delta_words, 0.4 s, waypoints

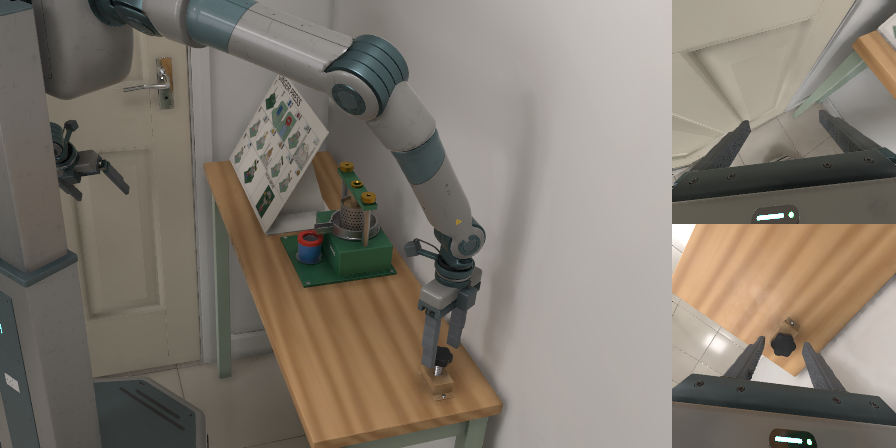R 248 973 1166, 0 100 0, 67 0 74, 70. L -569 1071 1876, 29 81 50, 96 -27 -12, 128. Base. Camera 1059, 3 52 85, 100 -5 0

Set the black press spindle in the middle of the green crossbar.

R down 12 tipaway 0 L left 1 tipaway 1 B500500500
